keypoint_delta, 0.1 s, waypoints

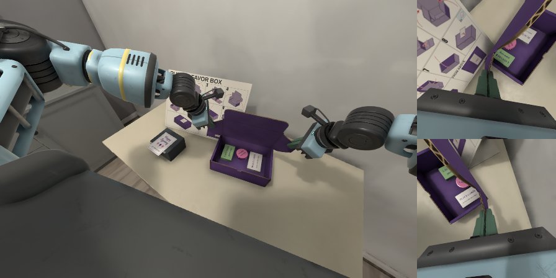R 300 392 304, -14 87 47, 66 -27 70, 2. L 12 392 408, 40 88 27, 6 27 -96, 2. Base. Head 20 50. Camera 576, 0 77 64, 100 0 0

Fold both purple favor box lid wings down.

R495497502505501499502506490 L504498498496501503492506494 B500500500 E498499
